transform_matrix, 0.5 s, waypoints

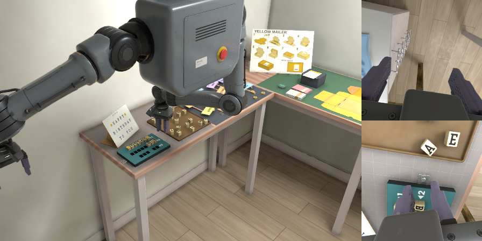R 336 -174 63, 0 0 -100, -94 -33 0, 29. L 338 526 185, 0 0 -100, 0 -100 0, 94. Base. Camera -710 743 977, 60 -60 -53, -71 -71 0
right matrix: 0.329 -0.944 -0.004 0.336 -0.944 -0.329 0.004 -0.174 -0.005 0.002 -1.000 0.063; gripper: 0.029
left matrix: 1.000 0.000 0.000 0.338 0.000 -1.000 -0.001 0.526 0.000 0.001 -1.000 0.185; gripper: 0.094
base: 0.000 0.000 0.000

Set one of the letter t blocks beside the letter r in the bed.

right matrix: 0.658 -0.753 -0.002 0.338 -0.753 -0.658 0.002 -0.285 -0.002 0.000 -1.000 0.055
left matrix: 1.000 0.000 0.000 0.338 0.000 -1.000 0.000 0.526 0.000 0.000 -1.000 0.185
